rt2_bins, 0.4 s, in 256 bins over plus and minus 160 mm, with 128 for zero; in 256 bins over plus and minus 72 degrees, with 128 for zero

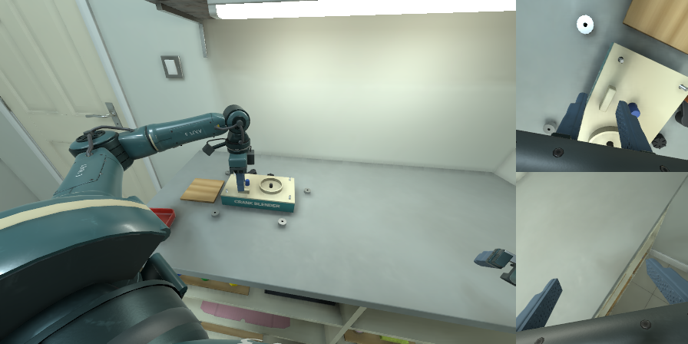R 451 -203 153, 69 -18 -70, -26 -96 -1, 110. L 417 378 101, 1 -1 -100, 77 64 0, 38. Base. Head 39 34. Camera 99 55 444, 65 52 -56, 62 -78 0

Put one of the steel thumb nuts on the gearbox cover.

0 128 128 128 128 128 128 0 78 147 128 128 129 203 166 128 128 128 128 128
